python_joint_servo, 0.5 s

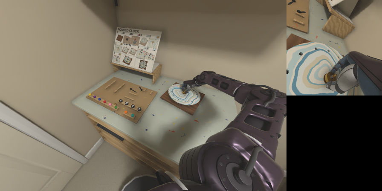R joints 99 95 -113 74 101 -40 -13, 392 -602 64, 0 1 -100, 97 -22 0, 11, tips 10 23 105, 15 54 106, 6 38 58, -9 35 52, -18 34 46. Torso joints 604. Base. Head -34 44. Camera 118 -50 530, 60 -40 -69, -56 -83 0
arm.servo_j([1.734, 1.664, -1.977, 1.294, 1.766, -0.700, -0.227])
arm.gripper.move(0.011)
arm.move_thumb(0.010, 0.023, 0.105)
arm.move_index(0.015, 0.054, 0.106)
arm.move_middle(0.006, 0.038, 0.058)
arm.move_ring(-0.009, 0.035, 0.052)
arm.move_little(-0.018, 0.034, 0.046)
torso.move(0.604)
base.move(0.000, 0.000, 0.000)
head.move(-0.591, 0.760)

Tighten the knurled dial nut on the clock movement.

arm.servo_j([1.734, 1.665, -1.976, 1.295, 1.763, -0.701, -0.224])
arm.gripper.move(0.018)
arm.move_thumb(0.010, 0.018, 0.104)
arm.move_index(0.016, 0.060, 0.105)
arm.move_middle(0.006, 0.038, 0.057)
arm.move_little(-0.017, 0.034, 0.047)
